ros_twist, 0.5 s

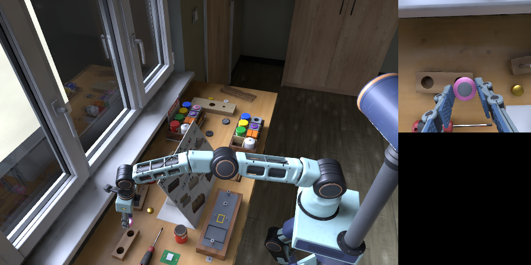R 749 213 114, 16 3 -99, 23 -97 1, 40. Base. Camera 209 788 1214, 26 -71 -66, -95 -31 -3

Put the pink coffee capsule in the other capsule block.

twist: {linear: {x: 0.024, y: -0.122, z: 0.101}, angular: {x: 0.00, y: 0.00, z: -0.13}}
gripper: {position: 0.038}
cmd_vel: {linear: {x: 0.000, y: 0.000}, angular: {z: 0.000}}
